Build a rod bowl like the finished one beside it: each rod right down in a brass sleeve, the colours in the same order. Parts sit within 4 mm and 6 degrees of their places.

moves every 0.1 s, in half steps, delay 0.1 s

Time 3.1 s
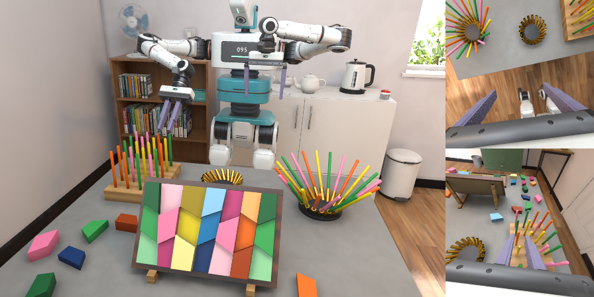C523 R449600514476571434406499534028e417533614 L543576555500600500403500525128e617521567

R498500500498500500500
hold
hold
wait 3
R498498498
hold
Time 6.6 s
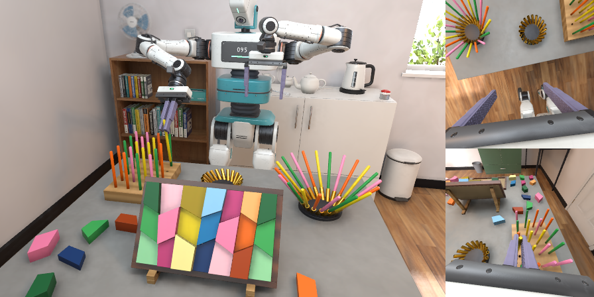C523 R449595515484573433409516539008e414532618 L543576555500600500403500525128e617521567

R529484509495512466500
R533508508496512464500
R534532506496512464500
R534550506495512466500
R532564505493512466500e492542506
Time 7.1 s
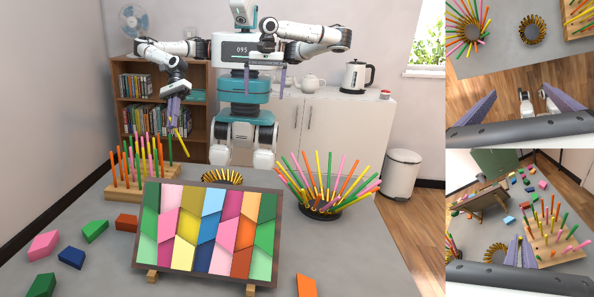C523 R457599517500573431424545548008e411538621 L543577555500600500403500525128e617521567

R530574505495512466500
R524568503496508474500
R516550500496506483500
R510526500498504491500
hold
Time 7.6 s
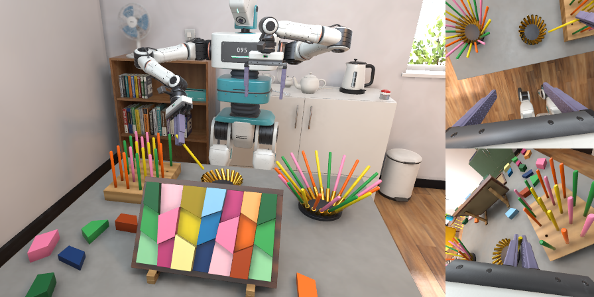C523 R463614517509569428440561551008e410549622 L543576555500600500403500525128e617521567

hold
hold
R504508499
R509518498500498498500
R511520498
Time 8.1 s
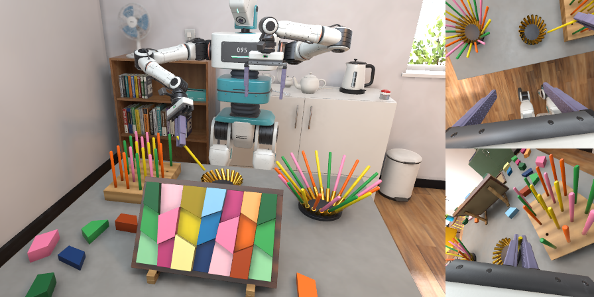C523 R464616517510569429440561551008e411550621 L544577555500600500403500525128e617521567

R513518499
R517520496
R524528495
R522526495
R515520495500500500519
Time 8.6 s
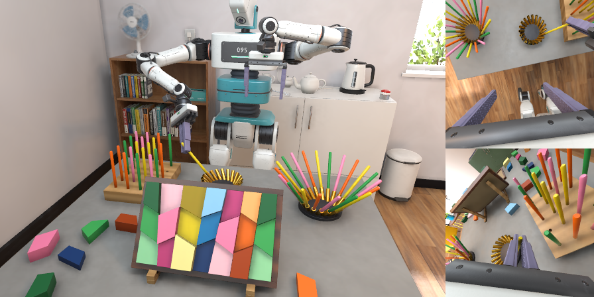C523 R469622516510569429440561551008e414554618 L544577555500600500403500525128e617521567

R509510498
hold
R502502500502500500500
hold
hold
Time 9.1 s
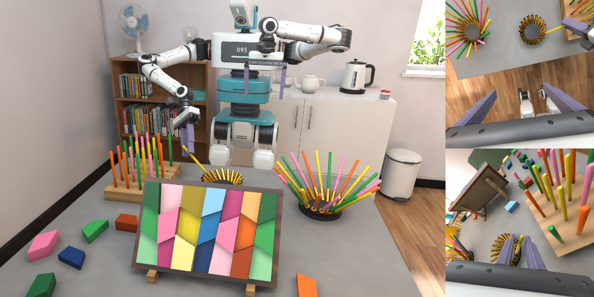C523 R470623516510570429440561552027e415555617 L544577555500600500403500525128e617521567

R500500500
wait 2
R498482516505498505500
R494464536509498512500
R489446549516496518500
R486436552523494524500
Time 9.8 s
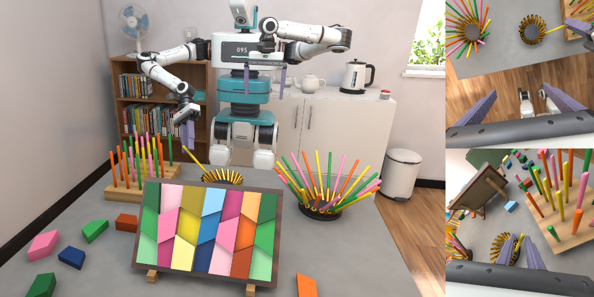C523 R469618521506574432436555553027e413548618 L543577555500600500403500525128e617521567

R482428545527494527500
R477430538527494527500e513426487
R465432527525494526500
R451440516525496526500
R437470498527496525500
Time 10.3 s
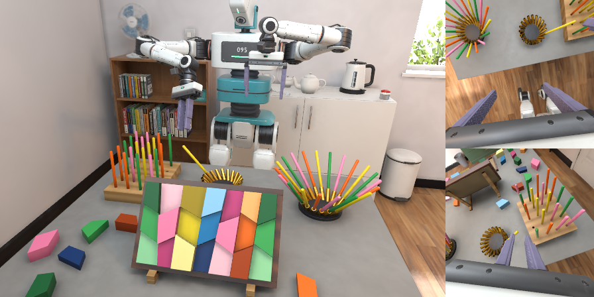C523 R462599531490586450423525558027e415531616 L544576555500600500403500525128e617521567

R432504483525494524500
R451530483518496520500
R477538491511498513500
R493526496506498508500
hold
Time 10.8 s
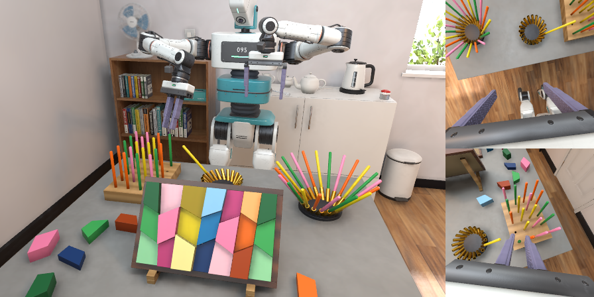C523 R450603528476591466418501558027e421531611 L544577555500600500403500525128e617521567

hold
hold
R500540500
R500576500
R500574502
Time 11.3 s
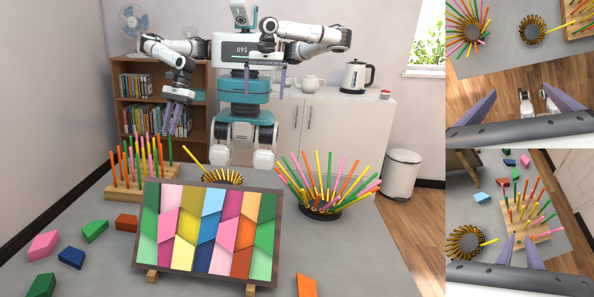C523 R450611528476591466418500557027e421535610 L544577555500600500403500525128e617521567

R500546500
R502522500
hold
R500500500
R500500500500500500472
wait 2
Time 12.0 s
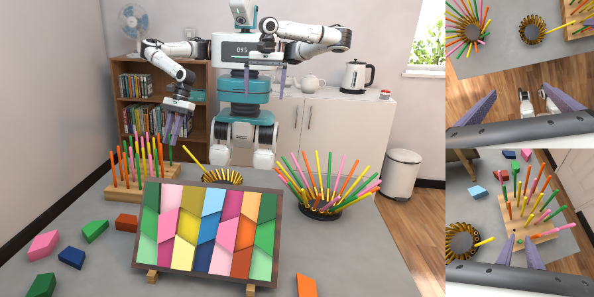C523 R450618528476591466418500557027e422538609 L544577555500600500403500525128e617521567

hold
hold
hold
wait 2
R500486500
R500470500
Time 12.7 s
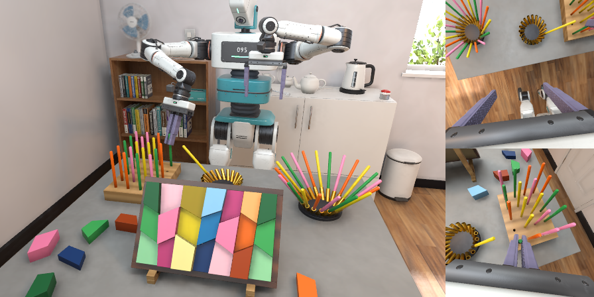C523 R450617528476591466418500557008e422537609 L543577555500600500403500525128e617521567

R500450500
R500434502498500498500
R503424507492496490500
R507424514484492480500
R519438517479488475500
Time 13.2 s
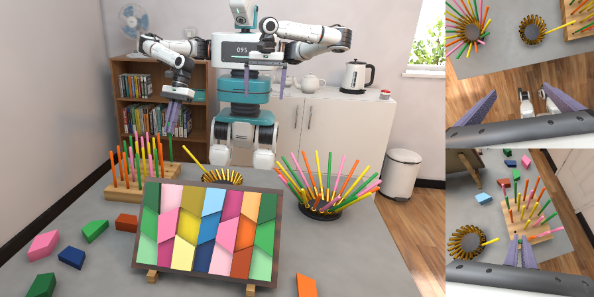C523 R450601529481590461417507556008e416531616 L544577555500600500403500525128e617521567

R532454513477488474500
R541478509477488474500
R546498506478488472500e467518548
R545522502478486472500e472532541
R543542500478486472500e478548534
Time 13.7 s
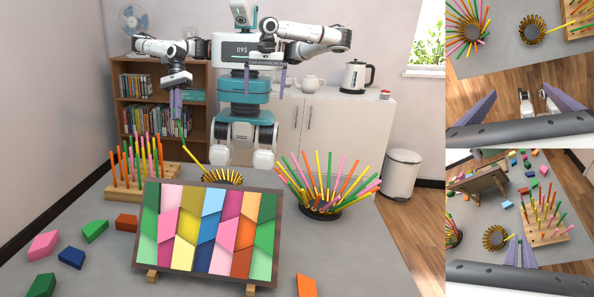C523 R460593532508581442417538541008e405535629 L544576555500600500403500525128e617521567

R540562495478488472500e483558531 Le500500500
R535572491477488474500e488560526
R527566492482490480500
R518548492489494485500
R510526494494496492500
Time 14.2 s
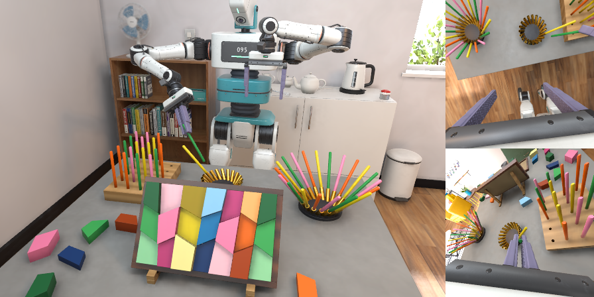C523 R469610531531565430425562524008e403549635 L543577555500600500403500525128e617521567

hold
hold
hold
R510514494
R519528488
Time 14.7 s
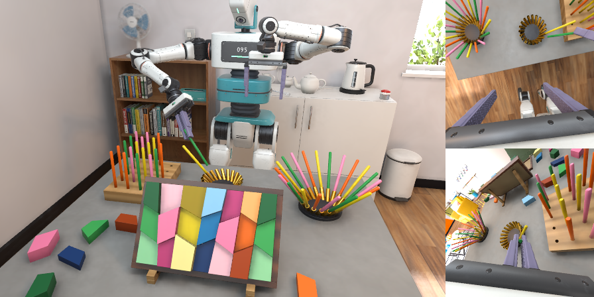C523 R470612530533563430426564522008e403551634 L543576555500600500403500525128e617521567

R519528488
R514522491
R514522491
R519526488
R519526488
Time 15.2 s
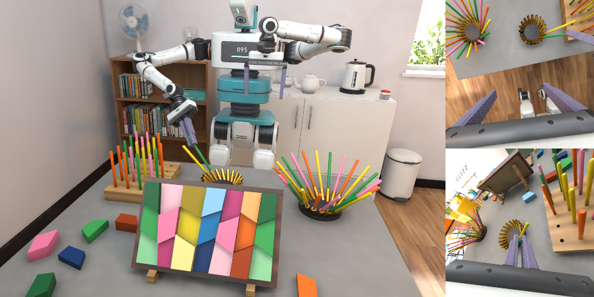C523 R475619527533563430426564522008e407556629 L543576555500600500403500525128e617521567

R514520491500500500519
R507510495
hold
hold
hold
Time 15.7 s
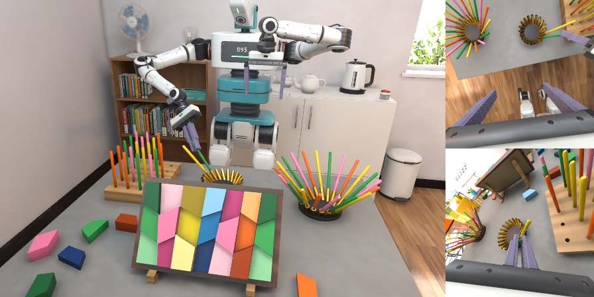C523 R477623525533563430426564522025e409559628 L543576555500600500403500525128e617521567

hold
hold
hold
R486482509505502505500
R469460518512504509500
R454438522517506514500
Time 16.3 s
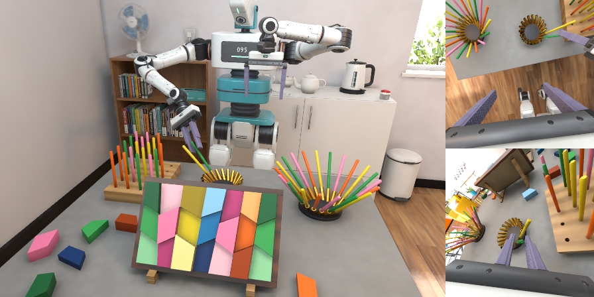C523 R475620526531565431425561524027e407554628 L543577555500600500403500525128e617521567

R443426524525508518500
R437420523528508521500
R434422518530508521500e503422495
R427430514530508521500e511434486
R422438511530510521500
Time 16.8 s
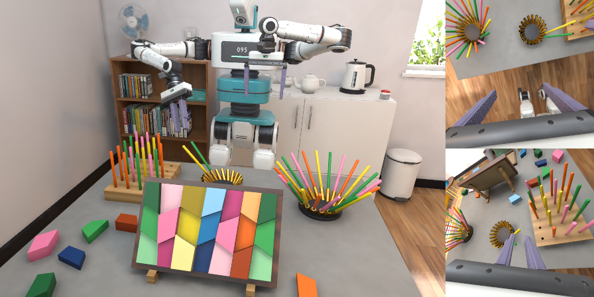C523 R459600532514583446418540541027e406534628 L544577555500600500403500525128e617521567

R412456507530510521500
R403480503530508523500
R402518500530508523500
R410546500526508520500
R436554500519508517500
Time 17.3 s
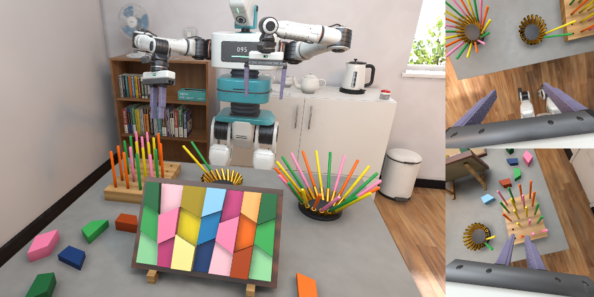C523 R434596533492595471417510555027e412530621 L544577555500600500403500525128e617521567

R463546500512506511500
R486526499505502505500
R496508499502500502500
hold
hold
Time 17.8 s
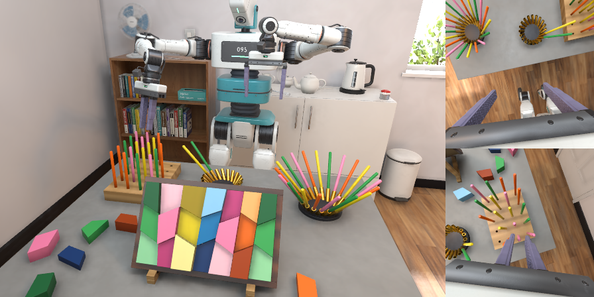C523 R427603533485597479418500558027e414532618 L543576555500600500403500525128e617521567

R500540500
R500576500
R500574500
R500546500
R500522500
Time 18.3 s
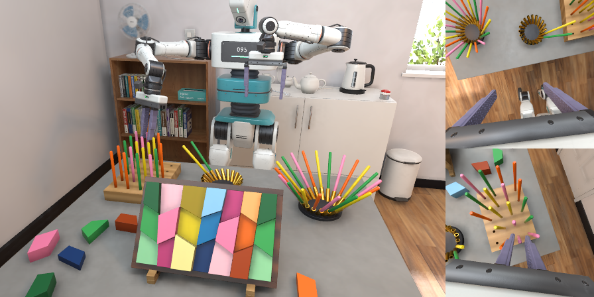C523 R427616533485597479418500558027e414538617 L543577555500600500403500525128e617521567

hold
hold
R500500500500500500472
hold
hold
hold
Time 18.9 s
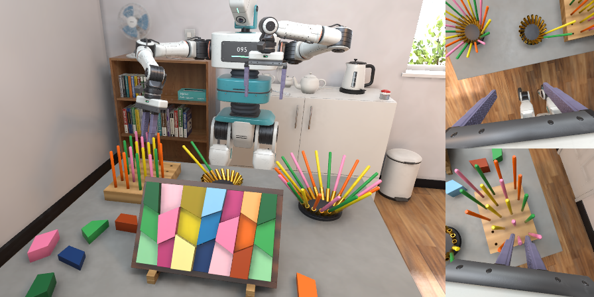C523 R427618533485597479418500558015e414538617 L544577555500600500403500525128e617521567

hold
hold
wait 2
R500486500
R500470500e500482502
R500450500e499470506
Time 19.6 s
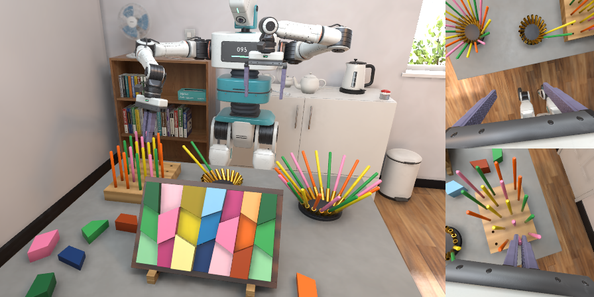C523 R427615533485597479418500558009e414536617 L543577555500600500403500525128e617521567

R503436505498500500500
R518434520495500495500
R536440539488500489500
R554452551483500486500
R570464555481500483500
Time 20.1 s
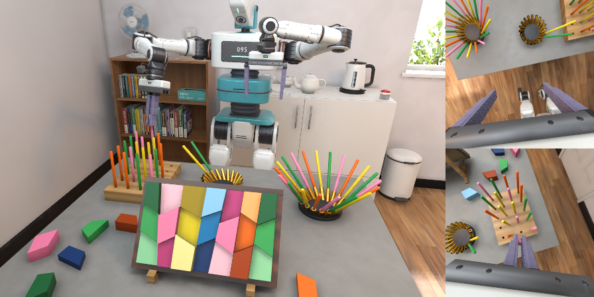C523 R434599540491595470419510557009e407530627 L543577555500600500403500525128e617521567

R583478550478500481500
R590490539476500478500
R592504527476500478500
R593514513474500478500
R592526494472498477500e498524502
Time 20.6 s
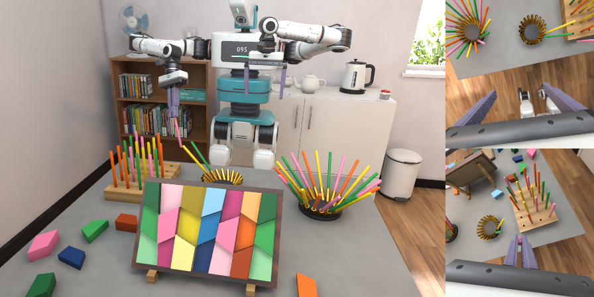C523 R458597550508586450423538552009e401534638 L544577555500600500403500525128e617521567

R586536481474498478500
R581546467476498478500
R571552459478500481500
R549546464483500486500
R529534474490500491500
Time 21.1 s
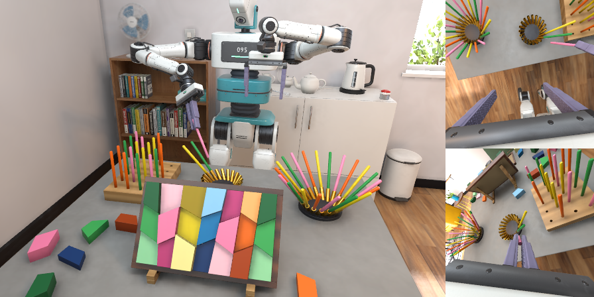C523 R478609542523571433432560541009e404546631 L544577555500600500403500525128e617521567

R511518486495500497500
R503508495
hold
hold
R509518490
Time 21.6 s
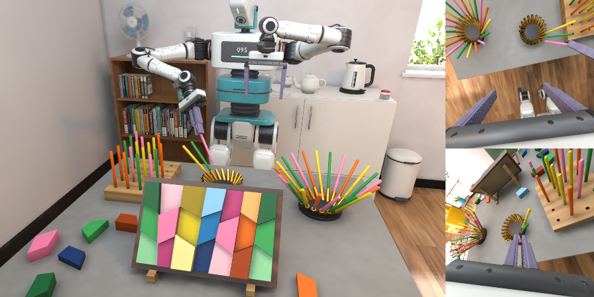C523 R480611540524569432433562540009e405548630 L543577555500600500403500525128e617521567

R517536477
R517534479
R511522486
R511520486
R514528483
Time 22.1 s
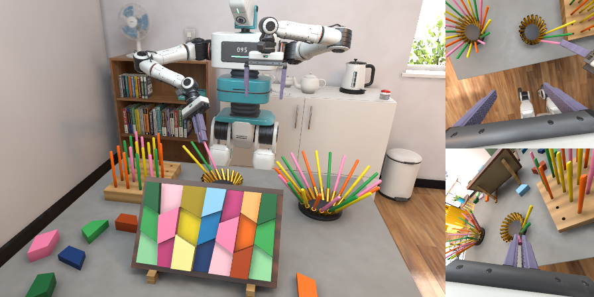C523 R484619535524569432433562540009e409553624 L543576555500600500403500525128e617521567

R514526483
R511520488500500500519
R505510495
R502504498
hold
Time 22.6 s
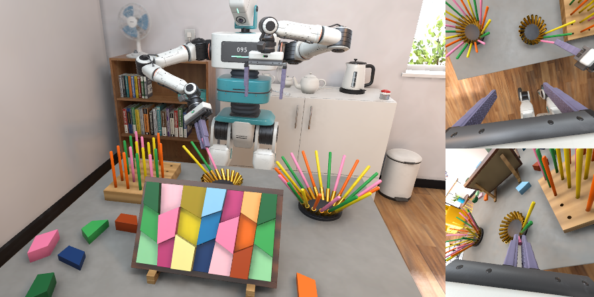C523 R486623532524569431433563540009e412556622 L543576555500600500403500525128e617521567

hold
hold
hold
hold
hold
R487480511503502505500 L524500495498496500500
